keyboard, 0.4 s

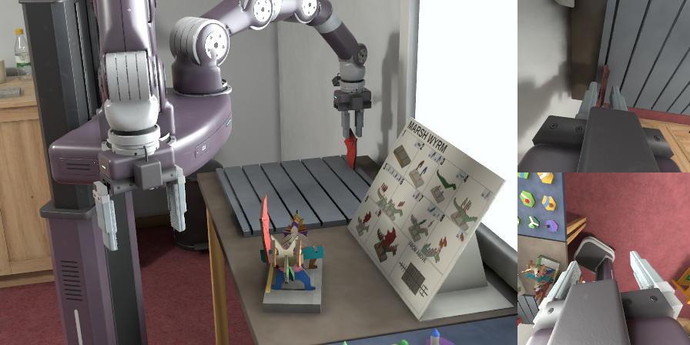R -181 431 933, 0 100 0, -85 0 -53, 94. L 241 616 1937, 0 100 0, -98 0 -20, 26. Base. Camera 719, -1 35 94, 100 4 0

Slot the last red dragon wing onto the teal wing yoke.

L> f4
